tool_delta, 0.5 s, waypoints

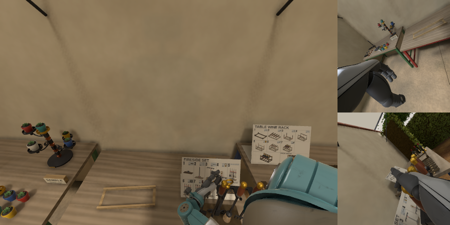R 190 643 444, 4 0 100, 100 0 -4, 0, tips 65 95 80, 23 81 105, 5 85 111. L -373 722 -299, 0 100 0, 65 0 -76, 49, tips 15 -15 124, 21 -79 126, 4 -79 125. Base. Head -41 33. Camera 1705, 0 54 84, 100 0 0

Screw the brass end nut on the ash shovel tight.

R500466479572501500500t500500500i500500500m500500500 L500500500500500500500t500501500i500500500m500500500 B499500500 E504500
